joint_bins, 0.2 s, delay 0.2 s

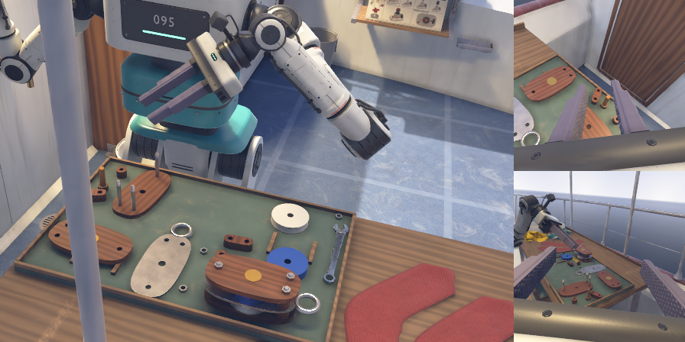R joints -4 40 80 138 -45 89 -5, 252 -279 332, 60 80 -7, 79 -60 -7, 128. L joints 50 49 -21 140 -96 78 38, 393 75 223, 43 -71 -55, -68 -66 32, 36. Torso joints 296. Base. Camera 1278 471 770, -80 -17 -58, -26 96 8

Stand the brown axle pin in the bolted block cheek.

128 128 128 128 128 128 128 255 148 106 101 118 121 148 139 72 128 128 128 128
